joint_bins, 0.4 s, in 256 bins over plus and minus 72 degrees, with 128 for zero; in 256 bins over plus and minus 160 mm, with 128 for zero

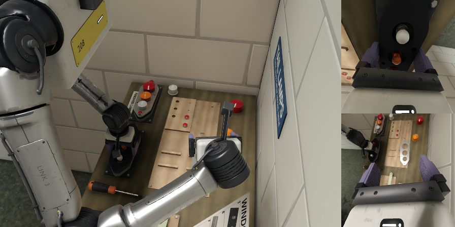R joints 20 30 -27 110 -91 85 -61, 407 -102 378, -21 80 -56, 97 25 -1, 94. L joints -41 -3 -21 101 -18 -63 -67, 74 93 41, 1 0 -100, -100 -2 -1, 82. Torso joints 692. Camera 423 -656 1010, -15 70 -70, 98 20 -1

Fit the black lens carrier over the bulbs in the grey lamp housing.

128 128 128 128 128 128 128 255 129 128 128 128 128 128 128 194 128
